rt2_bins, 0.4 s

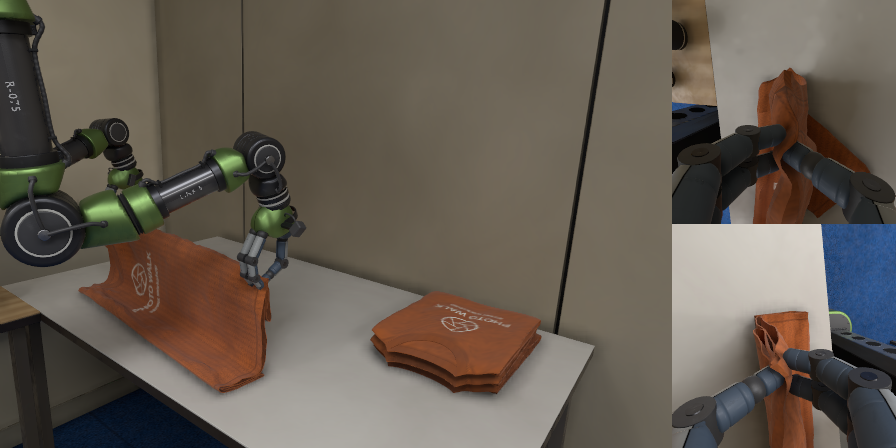R 429 -291 190, -29 -3 -96, -95 -9 29, 0, tips 0 -7 142, 12 8 144, -12 9 144. L 372 332 190, -29 -2 -96, 95 9 -29, 0, tips 0 6 142, 12 -7 144, -12 -7 144. Base. Camera -35 -1009 510, 65 72 -24, 75 -66 4

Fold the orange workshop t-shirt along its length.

0 141 129 113 129 130 128 255 128 128 128 128 128 128 128 128 128 141 129 113 128 130 128 255 128 128 128 128 128 128 128 128 128 128 128 128
